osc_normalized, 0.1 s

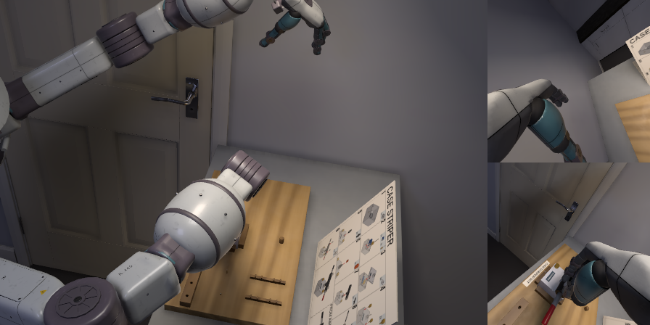R 752 -70 164, 0 3 -100, 18 98 3, 5, tips 22 45 153, 33 71 154, 9 70 154. L 939 194 478, -16 34 -93, -99 -4 15, 119, tips 21 14 152, 30 -130 154, 6 -130 154. Base. Camera 548 -1090 1157, 17 76 -63, 98 -17 6

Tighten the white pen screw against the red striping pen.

[-0.003, 0.002, 0.001, -0.001, 0.001, -0.199, 1.00, 0.000, 0.000, 0.000, 0.000, 0.000, 0.000, 0.000, 0.000, 0.000, 0.000, 0.000, 0.000, 0.000, 0.000, 0.000, -1.00, 0.000, 0.000, 0.000, 0.000, 0.000, 0.000, 0.000, 0.000, 0.000, 0.000, 0.000, 0.000]
